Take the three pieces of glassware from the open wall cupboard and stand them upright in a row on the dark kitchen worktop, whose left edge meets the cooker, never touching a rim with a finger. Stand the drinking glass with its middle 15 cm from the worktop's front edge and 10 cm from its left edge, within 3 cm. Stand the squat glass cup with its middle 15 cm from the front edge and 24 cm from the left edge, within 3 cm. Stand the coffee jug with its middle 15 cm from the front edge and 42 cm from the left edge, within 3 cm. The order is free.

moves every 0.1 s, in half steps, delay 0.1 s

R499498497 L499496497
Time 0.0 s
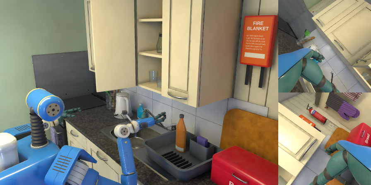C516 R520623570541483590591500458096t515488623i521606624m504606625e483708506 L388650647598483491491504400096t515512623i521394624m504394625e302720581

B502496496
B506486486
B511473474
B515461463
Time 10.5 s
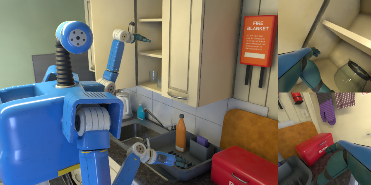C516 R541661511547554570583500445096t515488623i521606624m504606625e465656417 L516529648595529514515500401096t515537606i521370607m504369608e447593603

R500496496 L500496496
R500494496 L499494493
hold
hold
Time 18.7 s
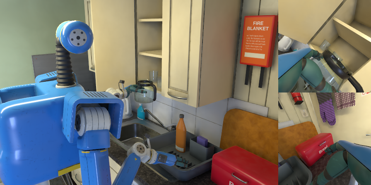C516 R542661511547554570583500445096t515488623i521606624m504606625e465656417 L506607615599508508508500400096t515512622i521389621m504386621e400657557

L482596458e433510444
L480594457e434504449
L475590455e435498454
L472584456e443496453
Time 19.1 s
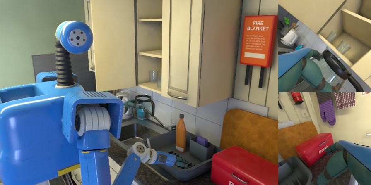C516 R542661511547554570583500445096t515488623i521606624m504606625e466656417 L503629607599508508508500400096t515512622i521389621m504386621e385658545

L471574458t501476503i499522505e453494455
L473560463e461492461
L479548470e474494461
L482536476e488496461
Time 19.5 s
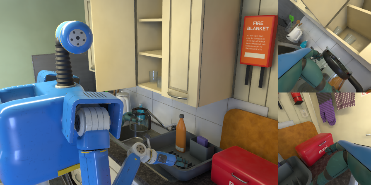C516 R541661511547554570583500445096t515488623i521606624m504606625e466656417 L497645599599508508508500400096t514513622i521390621m504386621e377657535

L489516486e494498475
Le499500493
hold
hold
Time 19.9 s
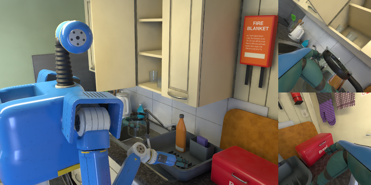C516 R542661511547554570583500445096t515488623i521606624m504606625e466656417 L495649597599508508508500400096t514513622i521390621m504386621e376657532

hold
hold
L496494498
L496494500
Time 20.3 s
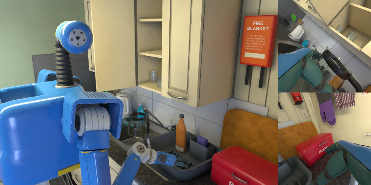C516 R542661511547554570583500445096t515488623i521606624m504606625e466656417 L495648597599508508508500400096t514513622i521390621m504386621e376657532

hold
hold
hold
B500502500
B500508500
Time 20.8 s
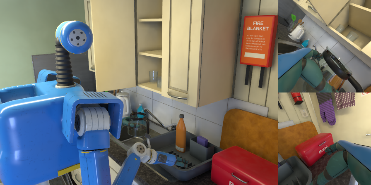C516 R542661511547554570583500445096t515488623i521606624m504606625e465656417 L495648597599508508508500400096t514513622i521390621m504386621e376657533

Lt502477503i499523505m501517503 B499517500
R493496506500500500500 B498525500
B498534499
B498542499
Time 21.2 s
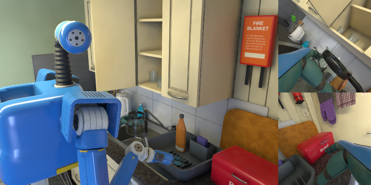C516 R535661520546554570583501445096t515488623i521606624m504606625e459656426 L488648606599508508508500400096t514513622i521390621m504386621e370656541

B497549500
B497554500
R496496500 B497560499
B497563499
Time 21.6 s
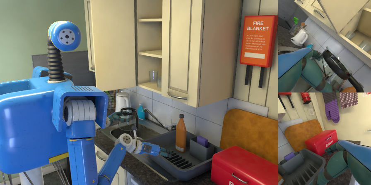C516 R521661539547554570583500444096t515488623i521606624m504606625e445656446 L475648625599508508508500400096t514513622i521390621m504386621e356656561

B496567499
B496569499
B496569500
Lt501478503 B496567500
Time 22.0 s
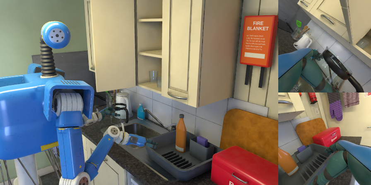C516 R501661566547554570583500444096t515488623i521606624m504606625e427656469 L455648652599508507508499400096t514513622i521390621m504386621e339657585

B497566499
B497564499
B497558499
B497554499
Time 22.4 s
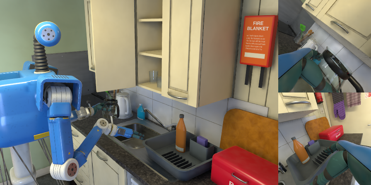C516 R487661586547554569583500444096t515488623i521606624m504606625e411656492 L441649672599508507507499400096t514513622i521390621m504386621e323657608

B497549500
B497541500
B498533500
B499525500
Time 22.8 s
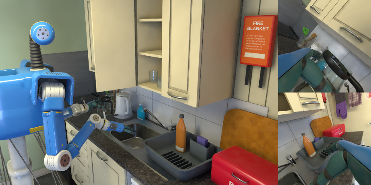C516 R476661601547554569583500444096t515488623i521606624m504606625e400656507 L430648687599508507507499400096t514513622i521390621m504386621e312657623

B500516500
hold
hold
hold
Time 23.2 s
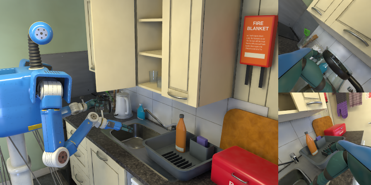C516 R474661604547554569583500444096t515488623i521606624m504606625e398656510 L428649691599508507507499400096t514513622i521390621m504386621e310657626

hold
L495496497500498500500
hold
hold
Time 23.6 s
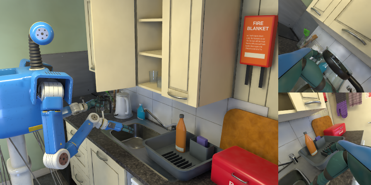C516 R475661603547554570583500444096t515488623i521606624m504606625e398656510 L429648689599508508508500400096t514513622i521390621m504386621e310657625

hold
hold
hold
L488506516500504500500t500478503i500523505m501518504
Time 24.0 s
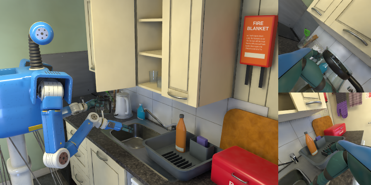C516 R474661604547554570583500444096t515488623i521606624m504606625e398656511 L429648690599508508508500400096t514513622i521390621m504386621e310657625

L475518539500508500500
L463528560500508500500
L454536573500508500500
L450542578
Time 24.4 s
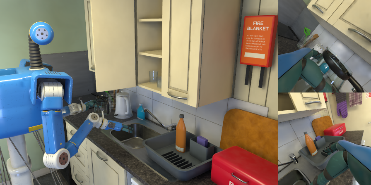C516 R474661603547554570583500444096t515488623i521606624m504606625e398656510 L422655701600509502502500400096t514513622i521390621m504386622e303654635

L446548581
L448548577500496500500
L448552573500494500500
L452554568500492500500
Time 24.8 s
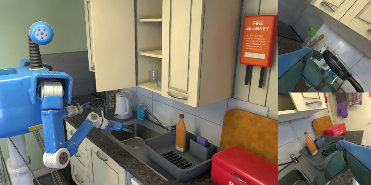C516 R474661604547554570583500444096t515488623i521606624m504606625e398656510 L410668721600509503503500400096t513513622i521390621m504386622e302653640

L453560566500490500500
L457564559500488500500t502478503i499523505e548518492
L463566549500488500500e555518491
L473562534498490499500e553514496
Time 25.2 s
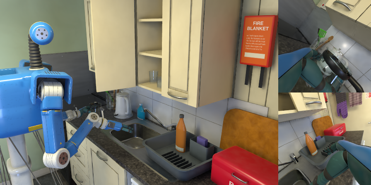C516 R474661604547554570583500444096t515488623i521606624m504606625e398656510 L402681733599508510510500401096t514513622i521391621m504387622e312657639

L482552520e547510500
L489542510500496500500e537508502
L495530502
L498514499
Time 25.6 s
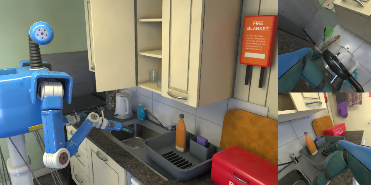C516 R474661604547554570583500444096t515488623i521606624m504606625e398656510 L399692736599508513513499401096t514513622i521391621m504387622e320658639

hold
hold
hold
L497498496t503478503m500517503
L499500497
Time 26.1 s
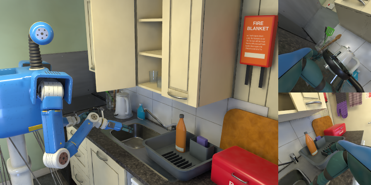C516 R474661604547554570583500444096t515488623i521606624m504606625e398656510 L399693737599508513513499401096t514513622i521391621m504387622e320658639

L499502497
L499504497
L499504497
L499504497
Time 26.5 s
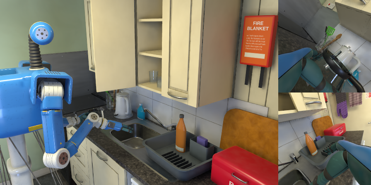C516 R474661604547554570583500444096t515488623i521606624m504606625e398656510 L399695737599508513513499401096t516513622i521391621m503387622e321658640

L499504497
L499504497
L497506496t500478503i499524505
L499494497
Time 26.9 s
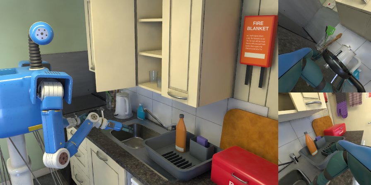C516 R474661603547554570583500444096t515488623i521606624m504606625e398656510 L399696737599508513513500401096t517514622i522391621m504387622e323659640

hold
hold
hold
Lt499478503
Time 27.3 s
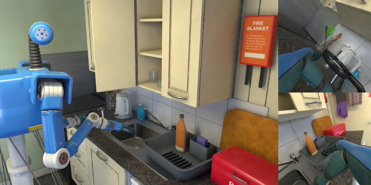C516 R474661604547554570583500444096t515488623i521606624m504606625e398656510 L400696737599508513513500401096t516514622i521391621m504387622e322658640

hold
L497496496t499483503i500519505m501514503
Lt500493501i500507502m500505501
Lt501501500i500499500m500499500
L498496499t501503498i500497498m500497498
Lt501505497i500496497m500496497
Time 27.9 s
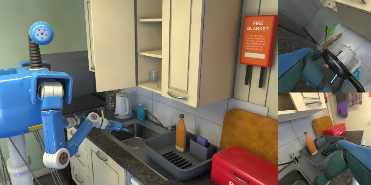C516 R474661604547554570583500444096t515488623i521606624m504606625e398656510 L399695737599508513513500401096t516517620i521388620m504384621e322658640

Lt501511493i500486489m500488489
Lt499515491i500488492m500491492
L499498497t499510494
Lt499505496
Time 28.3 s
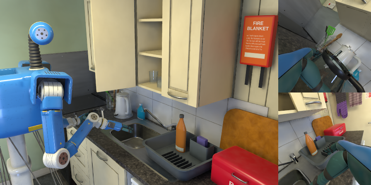C516 R474661603547554570583500444096t515488623i521606624m504606625e398656510 L399696737599508513513499401096t515530613i521376612m504375612e322658640

hold
L495496497t500504496i500496496m500496496
L480496495t500505495i500495496m500495496
L460494492i500496496
L441492490i500498498
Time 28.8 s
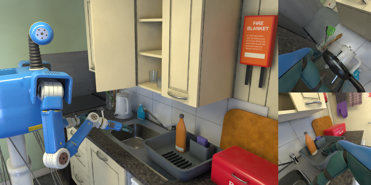C516 R474661604547554570583500444096t515488623i521606624m504606625e398656510 L395695736599508513513499401096t515535607i521371608m504370609e319658639

L428488488t500501499
L416484485
L411478478501500503500
L441460457500500509500
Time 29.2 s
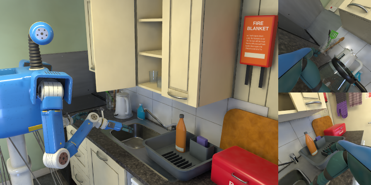C516 R474661604547554570583500444096t515488623i521606624m504606625e398656510 L380693734599509513514499401096t515536607i521370607m504370608e305655634

L483440432498502514500
L520434421499500517500
L541436422498500519500
L549444430499502517500
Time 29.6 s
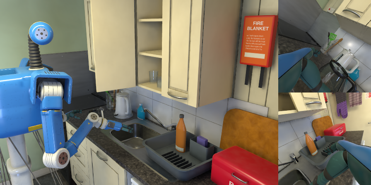C516 R474661603547554570583500444096t515488623i521606624m504606625e398656510 L378682720597520513514499401096t515536607i521370607m504370608e289648625

L549454439499502515500
L548460445498500514500e467478527
L550462446498502514500e473480538
L553462443499502515500e487486542
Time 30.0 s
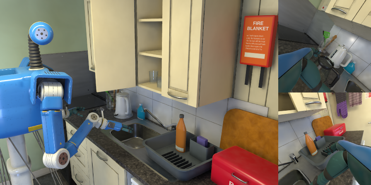C516 R474661603547554570583500444096t515488623i521606624m504606625e398656510 L389673707594532513514499401096t515536607i521370607m504370608e282643629

L560462440499502517500e502498543
L567462434498500519500e520510543
L568466435498500519500e538522536
L565470442499502517500e549530528
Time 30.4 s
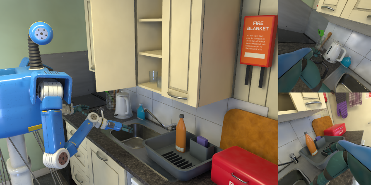C516 R474661603547554570583500444096t515488623i521606624m504606625e398656510 L404665692588546512514500401096t515536607i521370607m504370608e286645637

L557478450498502514500e553532519
L546484460498502513500
L534486470498500510500
L519492483
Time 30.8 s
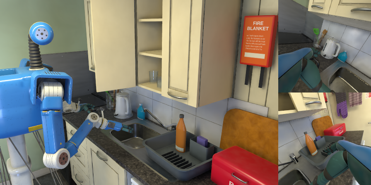C516 R474661603547554570583500444096t515488623i521606624m504606625e398656510 L414662683583554511513500401096t515536607i521370607m504370608e296651640

hold
hold
hold
hold
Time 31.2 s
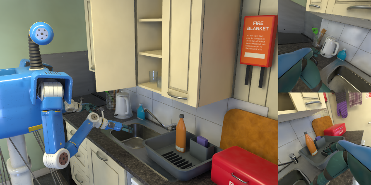C516 R474661603547554570583500444096t515488623i521606624m504606625e398656510 L415662682583555511513499401096t515536607i521370607m504370608e298652639

hold
L500498500
L500500500
hold
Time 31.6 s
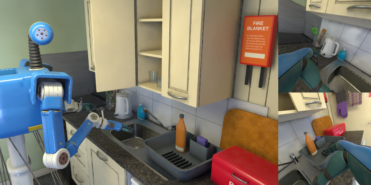C516 R474661603547554570583500444096t515488623i521606624m504606625e398656510 L415662683583555511513499401096t515536607i521370607m504370608e298652640

hold
hold
B500498500
B502490502
L499496497 B504479504
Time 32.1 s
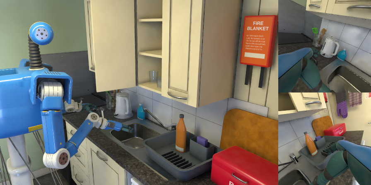C516 R474661603547554570583500444096t515488623i521606624m504606625e399656509 L415663683583554510513499401096t515536607i521370607m504370608e299652638

B505468506
B506458507
B508449509
B510444510
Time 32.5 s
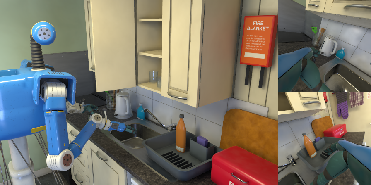C516 R484660595546554570584499446096t515488623i521606624m504606625e412656496 L423663673583554512515499401096t515536607i521370607m504370608e310652623

B511439511
B511436511
B510437511
B510439511
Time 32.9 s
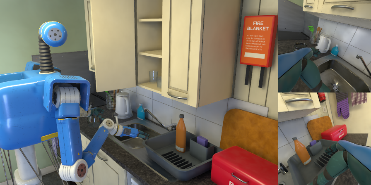C516 R503661577543554572586500448096t515488623i521606624m504606625e434656478 L440662654582555515518499402096t515536607i521370607m504370608e327652602

B510443511
B509450509
B507458507
B505467506
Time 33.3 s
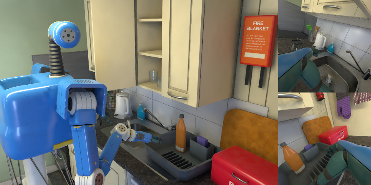C516 R521661562541554574587501451096t515488623i521606624m504606625e452656464 L456662636582555518522500402096t515536607i521370607m504370608e341651584

B504478504
B502489502
hold
hold
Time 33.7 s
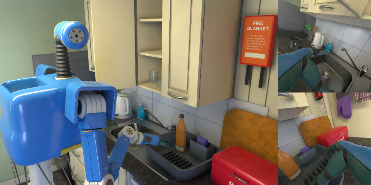C516 R525661559540554574588501452096t515488623i521606624m504606625e457657461 L459662633582555519522500403096t515536607i521370607m504370608e344651580

hold
hold
hold
L503496493
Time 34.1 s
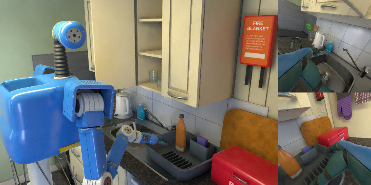C516 R524661561541554574588500452096t515488623i521606624m504606625e457656461 L457663634582554518522499403096t515536607i521370607m504370608e345652580

Lt500499501i500501502
R498498499 Lt500494506i500507508m500504504
Lt503487511i500516513m500510509
Lt501482513i500518513m500520514
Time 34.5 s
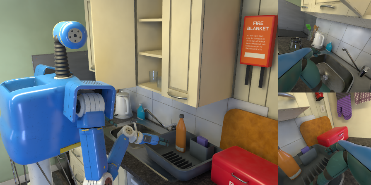C516 R524661560540554574588500452096t515488623i521606624m504606625e457656461 L458662634582555518522499403096t515533610i521374612m504372611e345651580

Lt500482511i500517510m500515511
Lt500488506m500514508
Lt499494503
hold
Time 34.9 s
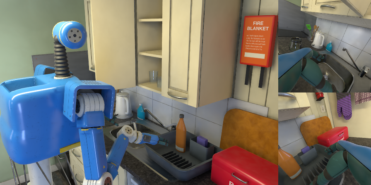C516 R524661561540554574588500452096t515488623i521606624m504606625e457656461 L458663634582555518522499403096t516514623i521393624m504391624e345651580

Lt499497501i500504501m500504500
L514492502501502498500t500495501i500507501m500505500
L537484511500504496500m500505500
L559470515501504494500t500497501i500502500m500501500
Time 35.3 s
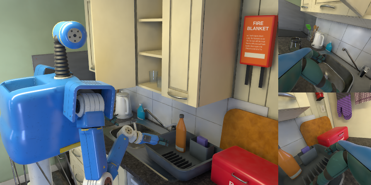C516 R524661560540554574588500452096t515488623i521606624m504606625e457656461 L460662634582554518521499402096t515509624i521400625m504397625e348653582

L576458518502506492500t500498500m500503500e569518546
L581448516502508492500e575514553
L580436513502508492500t500498500e579508553
L574424508503506493500e581504545
